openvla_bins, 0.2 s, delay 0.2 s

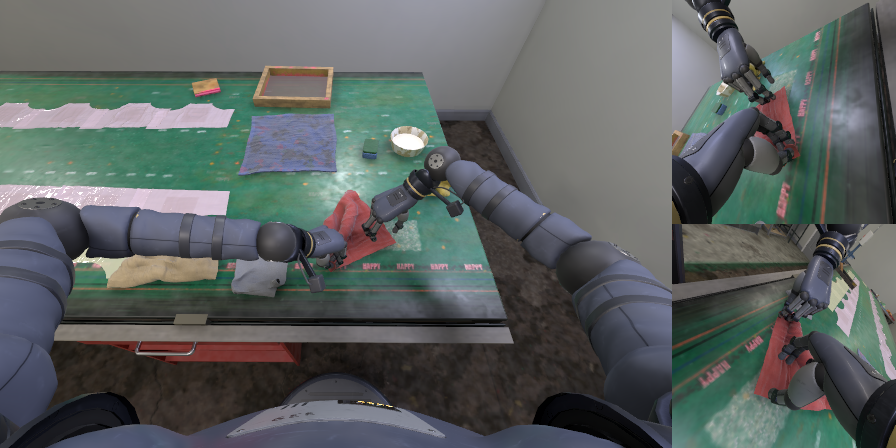R 126 21 712, -2 58 82, -95 23 -19, 48, tips 15 15 125, 24 78 125, 6 78 125, -10 40 66, -21 39 60. L -9 96 676, 3 55 83, -80 51 -31, 0, tips 17 -41 123, 25 -55 126, 7 -53 125, -10 -43 56, -22 -42 51. Base. Head 0 55. Camera 1500, 0 -57 -82

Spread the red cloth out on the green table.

128 129 128 129 127 127 127 128 128 128 128 128 128 128 128 128 128 128 128 128 128 128 128 128 128 128 128 128 0 128 128 128 128 128 128 128 128 128 128 128 128 128 128 128 128 128 128 128 128
